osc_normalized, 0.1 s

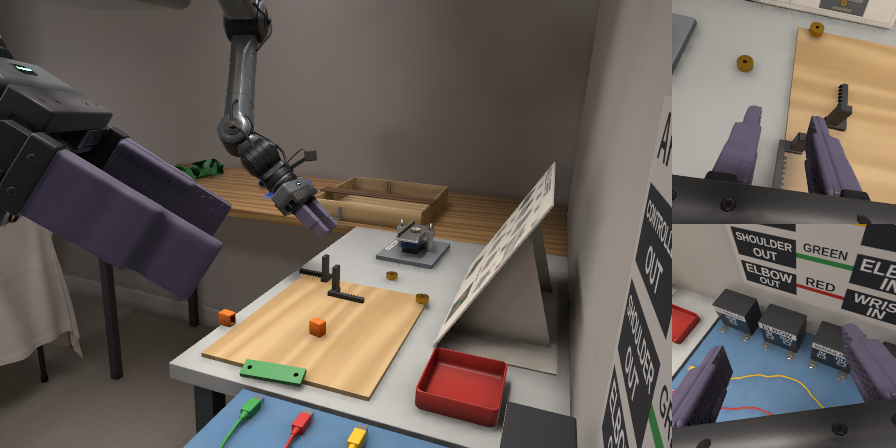R 374 -435 1178, 79 27 -55, 38 -92 9, 94. L 241 371 936, 75 -12 -65, -16 -99 0, 39. Base. Camera 506 -677 1263, -22 94 -28, 97 23 3

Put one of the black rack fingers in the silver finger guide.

[0.000, 0.000, 0.000, 0.000, 0.000, 0.000, -1.00, -0.017, -0.038, -0.027, 0.000, 0.000, 0.000, 0.18, 0.000, 0.000, 0.000]
